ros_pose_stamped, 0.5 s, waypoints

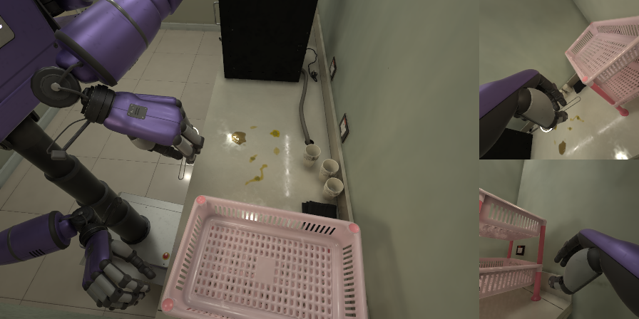R 499 -307 164, 87 -22 -44, 22 -63 74, 50, tips 26 44 218, 37 120 220, 7 120 219, -22 121 213, -48 125 191. L 569 33 441, 18 23 -96, -98 -7 -20, 15, tips 27 -62 218, 42 -104 219, 10 -103 219, -17 -73 105, -38 -71 95. Camera 837 -336 1031, -13 54 -83, 98 21 -1
right_pose: {position: {x: 0.4989, y: -0.3066, z: 0.1635}, orientation: {x: 0.793, y: 0.304, z: 0.431, w: 0.303}}
right_gripper: {position: 0.0496}
right_thumb: {thumb_x: 0.0260, thumb_y: 0.0442, thumb_z: 0.2176}
right_index: {index_x: 0.0366, index_y: 0.1201, index_z: 0.2197}
right_middle: {middle_x: 0.0072, middle_y: 0.1201, middle_z: 0.2188}
right_ring: {ring_x: -0.0217, ring_y: 0.1206, ring_z: 0.2128}
right_little: {little_x: -0.0484, little_y: 0.1250, little_z: 0.1910}
left_pose: {position: {x: 0.5693, y: 0.0328, z: 0.4412}, orientation: {x: -0.732, y: 0.665, z: 0.013, w: 0.147}}
left_gripper: {position: 0.0150}
left_thumb: {thumb_x: 0.0267, thumb_y: -0.0623, thumb_z: 0.2177}
left_index: {index_x: 0.0419, index_y: -0.1037, index_z: 0.2194}
left_middle: {middle_x: 0.0104, middle_y: -0.1034, middle_z: 0.2189}
left_ring: {ring_x: -0.0173, ring_y: -0.0725, ring_z: 0.1049}
left_little: {little_x: -0.0377, little_y: -0.0708, little_z: 0.0949}

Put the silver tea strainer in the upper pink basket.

right_pose: {position: {x: 0.4989, y: -0.3070, z: 0.1635}, orientation: {x: 0.794, y: 0.304, z: 0.430, w: 0.303}}
right_gripper: {position: 0.0497}
right_thumb: {thumb_x: 0.0260, thumb_y: 0.0439, thumb_z: 0.2177}
right_index: {index_x: 0.0365, index_y: 0.1203, index_z: 0.2190}
right_little: {little_x: -0.0484, little_y: 0.1248, little_z: 0.1910}
left_pose: {position: {x: 0.6520, y: -0.0274, z: 0.4927}, orientation: {x: -0.697, y: 0.695, z: -0.014, w: 0.175}}
left_gripper: {position: 0.0000}
left_thumb: {thumb_x: 0.0264, thumb_y: -0.0667, thumb_z: 0.2166}
left_index: {index_x: 0.0410, index_y: -0.1023, index_z: 0.2185}
left_middle: {middle_x: 0.0103, middle_y: -0.1010, middle_z: 0.2180}
left_ring: {ring_x: -0.0179, ring_y: -0.0723, ring_z: 0.1054}
left_little: {little_x: -0.0369, little_y: -0.0701, little_z: 0.0953}
